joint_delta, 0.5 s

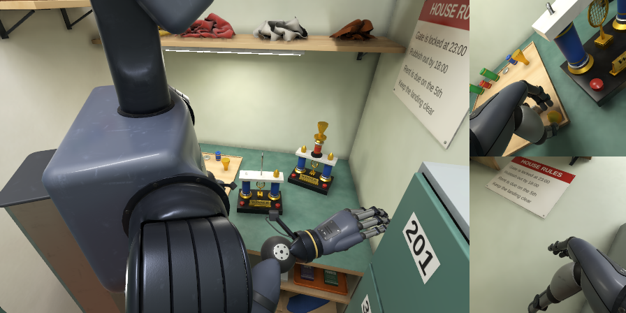R joints -11 13 -38 128 -70 -45 63, 469 -83 1138, 84 -2 -54, 54 -2 84, 96, tips 15 -12 123, 21 106 124, 4 106 125, -13 107 122, -28 104 102. L joints -40 11 14 115 -16 -58 66, 234 426 840, 0 0 -100, -49 -87 0, 30, tips 15 -25 124, 23 -71 125, 7 -70 125, -10 -40 66, -21 -39 59. Torso joints 879. Base. Camera 78 -360 1602, 24 80 -55, 96 -29 -1

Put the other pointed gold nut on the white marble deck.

R500500500501501500499500t500500500i500500500m500500500r500500500l500500500 L502516481476489512533503t500502500i500501500m500499501r500500500l500500500 B500500500
